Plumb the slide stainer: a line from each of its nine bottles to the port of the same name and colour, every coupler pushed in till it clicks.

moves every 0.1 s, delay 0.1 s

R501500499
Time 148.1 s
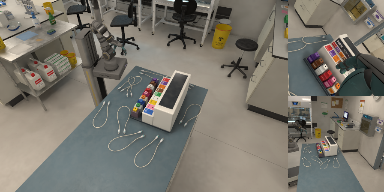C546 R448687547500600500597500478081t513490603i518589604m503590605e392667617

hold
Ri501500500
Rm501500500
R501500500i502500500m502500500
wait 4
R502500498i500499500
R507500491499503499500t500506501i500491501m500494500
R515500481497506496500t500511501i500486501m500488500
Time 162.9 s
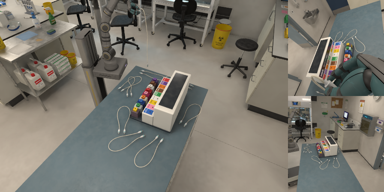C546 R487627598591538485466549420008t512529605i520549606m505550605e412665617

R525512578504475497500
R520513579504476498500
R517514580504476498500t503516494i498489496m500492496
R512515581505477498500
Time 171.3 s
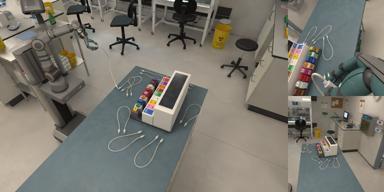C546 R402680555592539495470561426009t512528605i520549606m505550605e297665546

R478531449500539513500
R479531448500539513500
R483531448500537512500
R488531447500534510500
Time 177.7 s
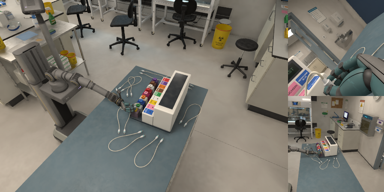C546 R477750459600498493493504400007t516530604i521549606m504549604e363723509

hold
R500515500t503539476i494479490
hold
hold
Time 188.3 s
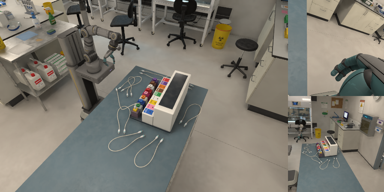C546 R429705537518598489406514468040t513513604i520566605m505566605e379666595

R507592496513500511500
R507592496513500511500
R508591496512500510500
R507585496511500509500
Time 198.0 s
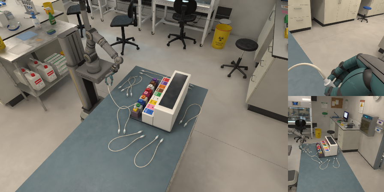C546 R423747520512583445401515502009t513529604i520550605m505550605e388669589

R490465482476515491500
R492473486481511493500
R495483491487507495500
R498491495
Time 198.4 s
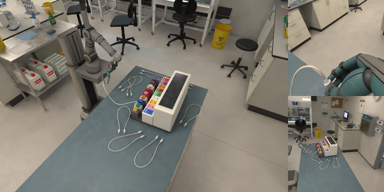C546 R419732513508559420406530513009t513529604i520550605m505550605e384667592

R499496498497502499500
hold
hold
hold
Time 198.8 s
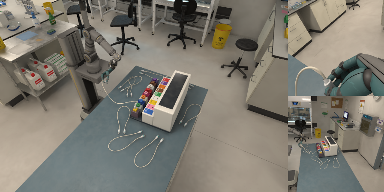C546 R418730512506554416407533515009t513529604i520550605m505550605e384667592

hold
B504492500
B510479500
B517465499
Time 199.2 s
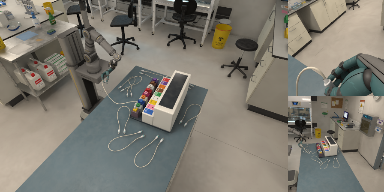C546 R418729512506554416407533515009t513529604i520550605m505550605e384667591

B520458499
B519460499
B513472500
B506488500
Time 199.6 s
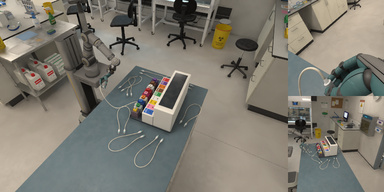C546 R417730494506554416407533515009t513529604i520550605m505550605e383667575

hold
hold
hold
hold
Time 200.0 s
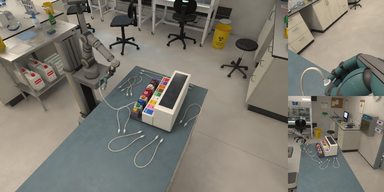C546 R417730491506554416407533515009t513529604i520550605m505550605e383667572

hold
hold
hold
hold
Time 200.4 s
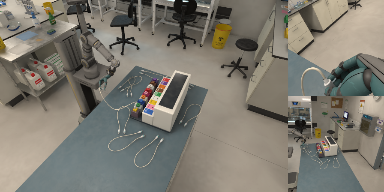C546 R417730491506554416407533515009t513529604i520550605m505550605e383667572

hold
R506499497500496500500
R515498494499490499500
R529495489498481498500
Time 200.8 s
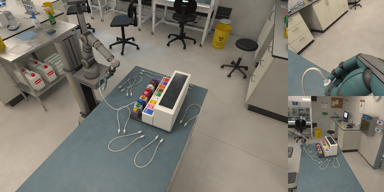C546 R417730491506554416407533514009t513529604i520550605m505550605e383667572

R541493484497473497500
R550492480496467496500
R556491477496463496500
R560491476496461496500
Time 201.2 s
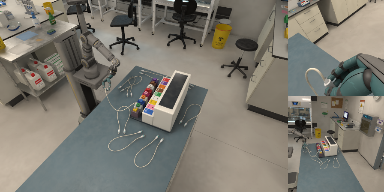C546 R426728488524552418406535495009t513529604i520550605m505550605e383667572

R562490476496462496500
R566487476495466497500
R569484476495470498500
R574481476494475500500
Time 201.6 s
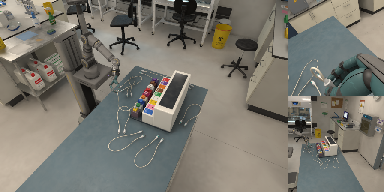C546 R449725480560546435420538453009t513529604i520550605m505550605e385668570

R576479477493479501500
R576480479491483501500
R575483482489484500500
R570490487485486499500
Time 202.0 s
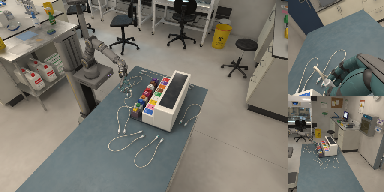C546 R473718473574543449434533432009t513529604i520550605m505550605e394674562

R565498493481486498500
R559505499477487497500
R555510502475488496500
R550516503477489496500
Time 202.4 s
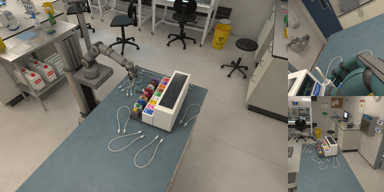C546 R492716470581535453444522420008t513529604i520550605m505550605e406683558

R545523501481491496500
R536531499487494497500
R528538496492496498500
R519539495
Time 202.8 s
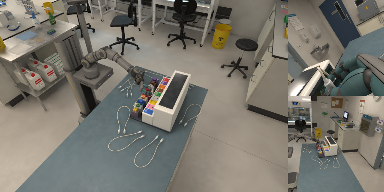C546 R510722471588520456455503411008t513529604i520550605m505550605e418695558

R513535495
R507526496
R504518497
hold
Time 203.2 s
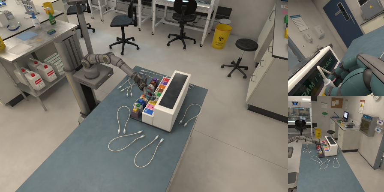C546 R515733469589518457457500410008t513529604i520550605m505550605e423706555

R500504499
hold
hold
hold
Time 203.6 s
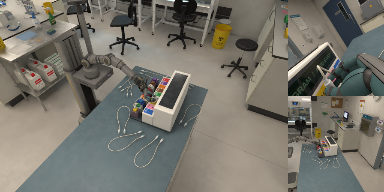C546 R516736469589518457457500410008t513529604i520550605m505550605e423708555

R499501499t501516494i498491497
R499504499
R498506499
R498507499
R498507499
R498507499
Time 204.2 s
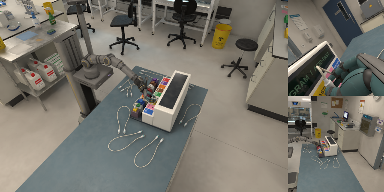C546 R515738469589518457457500410008t512529604i520550605m505550605e423708555

R499507499
R499507500
R500507500
R499507500
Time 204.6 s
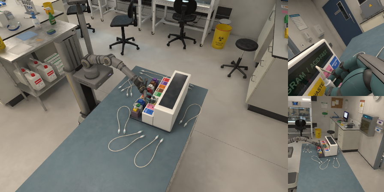C546 R515740469589518457457500410008t512529604i520550605m505550605e424709555

R500506500
hold
R500501500
Rt502516494i499493497
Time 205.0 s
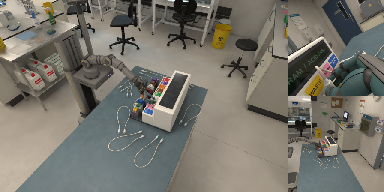C546 R515742469589518457457500410008t512529604i520550605m505551605e424710555

hold
hold
hold
R499503500
R499506500t504526488i497488495m499487493
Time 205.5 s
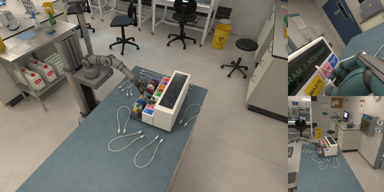C546 R515742469589518457457500410008t512530604i520550605m505551605e424710555

R499509500t506537478i496481492m499481489
R500511500t506537477i496480491m499480489
R500513500i496480491
R500514500t504537476
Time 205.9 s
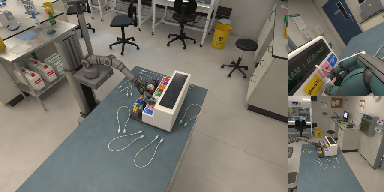C546 R515743469589517457457500410007t515531604i523550605m505550605e424711555

R500517500
R500519499501500501500
R501519500i497478490m498480489
hold
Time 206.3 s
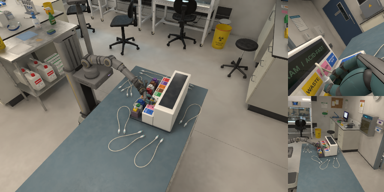C546 R515744469589516457456499410006t517532604i519551605m506550605e425712554

hold
hold
R501519499
R501520499
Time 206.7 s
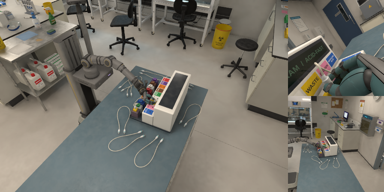C546 R515745469589516456456498410006t518532604i521551605m506550605e425713554

hold
R501520499
hold
hold
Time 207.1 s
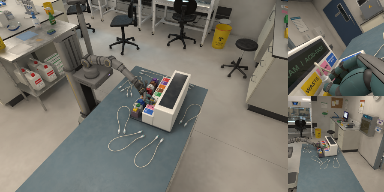C546 R515745469589515456456498410006t519532603i521551605m507550605e425714554

R501521499
R501523499
hold
hold
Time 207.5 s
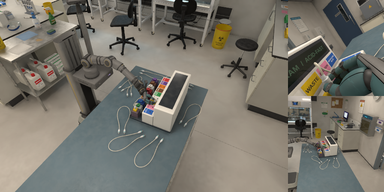C546 R515745469589515456456498410006t519532603i521551605m507550605e425714554

hold
R501523499
R501524499
hold
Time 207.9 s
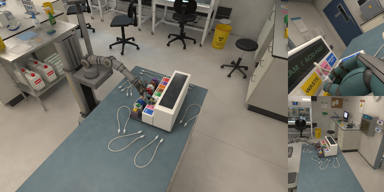C546 R515745469589515456456498410006t519532603i521551605m507550605e425714554

hold
R500511499t501535478i495478490e502497504
R500501500t498527486i496484493m497485492
R500498500t495507497i498495498m498496497
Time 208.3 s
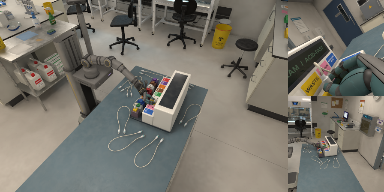C546 R515745469589515456456498410006t519532603i521552606m507550605e425714554

Rt494492501i499503500m500505500
R499498499503500503500t495490501i500505500m500506500
R500496499504500505500t495490501m499506501
R500491498506500508500t498495500m499505500
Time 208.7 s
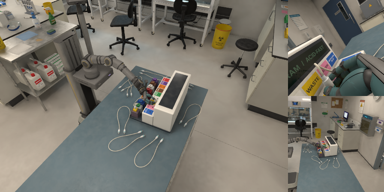C546 R515744469589518457457499410015t514527604i520554606m506553605e425711556

R501489497507500509500m499504500
R501488497506500509500t500501500m500502500
R501490498505500508500i500499500m500499500
R501493499
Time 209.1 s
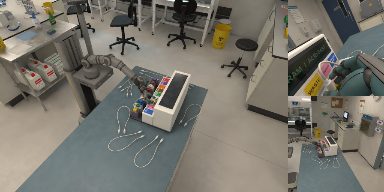C546 R515742469587527458456501410023t512522604i520557605m505558605e423708554

R500496500502500503500
R500499500
hold
hold
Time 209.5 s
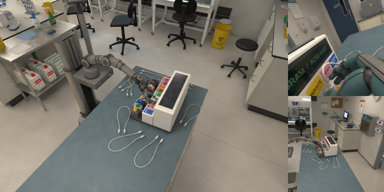C546 R515740468585534459456502410021t512523605i520556605m505557605e422708552

hold
Rt500505500i500495500m500496500
hold
Rt500505500i500494500m500496500
Rt500505500i500494500m500496500
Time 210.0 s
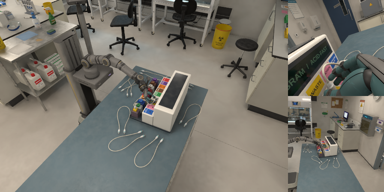C546 R515740468585534459456502410015t512526605i520552606m505554605e422708552

Rt500505500i500494500m500496500
Rt500501500i500494500m500498500
Rt500503499i500497499
Rt501514495i498493497m500493497
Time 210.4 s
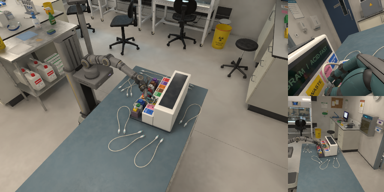C546 R515740468585534459456502410008t512528605i520546606m505551606e422708552

Rt503525490i497489495m500488495
Rt504531485i496486493m499485493
hold
hold
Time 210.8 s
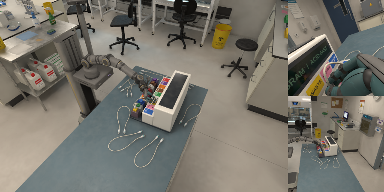C546 R515740468585534459456502410004t512531604i519544605m505550605e422708552

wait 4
R500503499
R500505499
R500508499
R500510499
